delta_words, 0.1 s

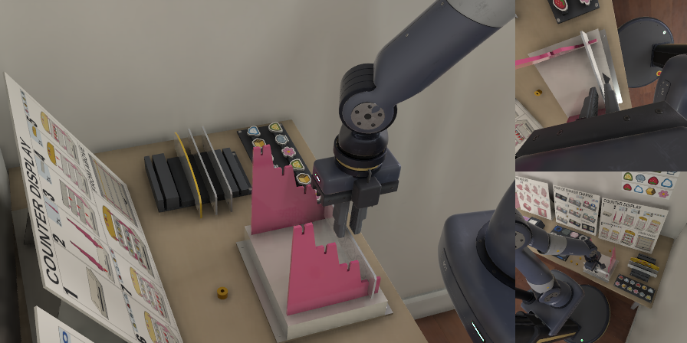R 149 697 704, 0 100 0, 95 0 31, 14. Base. Camera 788, 2 65 76, 100 -3 0

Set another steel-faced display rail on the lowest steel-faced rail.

R left 3 up 24 away 33 B500500500
